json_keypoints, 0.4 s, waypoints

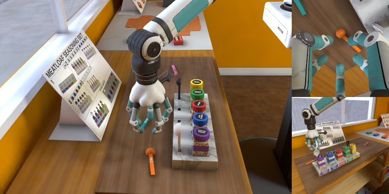R 616 469 129, 0 -1 -100, 3 100 -1, 54, tips 0 -35 146, 33 -11 146, 20 28 147, -20 28 146, -33 -11 146. Base. Camera 545 1164 660, 9 -84 -53, -100 -8 -4
{"arm": {"points": [616.6, 469.8, 249.5, 615.4, 432.3, 129.7, 617.6, 506.0, 129.3], "thumb": [0.0, -35.1, 146.1], "index": [32.9, -10.7, 146.2], "middle": [20.4, 28.5, 146.9], "ring": [-20.5, 28.0, 146.2], "little": [-32.8, -10.7, 146.4]}, "base": [0.0, 0.0, 0.000]}

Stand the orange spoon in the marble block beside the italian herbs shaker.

{"arm": {"points": [617.4, 469.8, 183.3, 621.0, 433.4, 63.3, 613.8, 506.3, 63.3], "thumb": [0.0, -35.2, 146.0], "index": [33.0, -10.8, 146.2], "middle": [20.5, 28.8, 147.0], "ring": [-20.6, 28.0, 146.1], "little": [-32.2, -10.3, 146.2]}, "base": [0.0, 0.4, 0.000]}
